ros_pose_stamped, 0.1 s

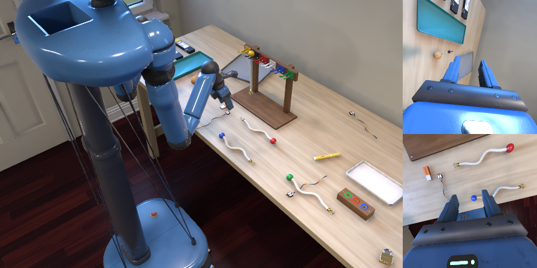R 460 -93 193, 32 -4 -94, -10 -99 1, 55. L 477 406 353, 74 33 -59, 62 4 79, 44. Base. Camera -428 -1221 1288, 41 63 -66, 80 -60 -7
right_pose: {position: {x: 0.4604, y: -0.0934, z: 0.1927}, orientation: {x: 0.985, y: -0.050, z: 0.166, w: 0.013}}
right_gripper: {position: 0.0550}
left_pose: {position: {x: 0.4775, y: 0.4058, z: 0.3529}, orientation: {x: 0.564, y: 0.691, z: 0.403, w: 0.203}}
left_gripper: {position: 0.0440}
base: {forward: 0.0000, left: 0.0000, turn_left: 0.000}

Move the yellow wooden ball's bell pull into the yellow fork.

right_pose: {position: {x: 0.4660, y: -0.1630, z: 0.2048}, orientation: {x: 0.966, y: -0.137, z: 0.216, w: 0.018}}
left_pose: {position: {x: 0.5147, y: 0.3500, z: 0.3509}, orientation: {x: 0.491, y: 0.752, z: 0.351, w: 0.264}}
